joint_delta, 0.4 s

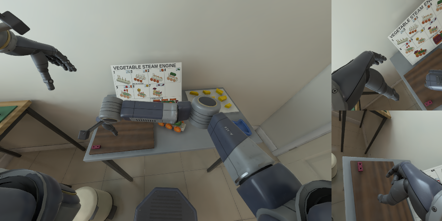R joints -22 81 -82 71 56 -65 38, 387 282 107, 0 -1 -100, 54 84 -1, 36, tips 15 11 124, 15 82 126, 6 44 74, -10 41 66, -21 39 60. L joints 73 95 -43 91 84 -102 16, 451 387 358, 0 0 -100, -100 0 0, 96, tips 15 12 123, 21 -106 124, 4 -106 125, -13 -107 122, -28 -104 102. Torso joints 577. Base. Camera 112 5 576, 66 2 -75, 3 -100 0

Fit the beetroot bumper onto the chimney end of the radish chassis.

R370474548296662597112501t500500500i501500500m500500500r500500500l500500500 L500498499502499501501500 T502 B500500500
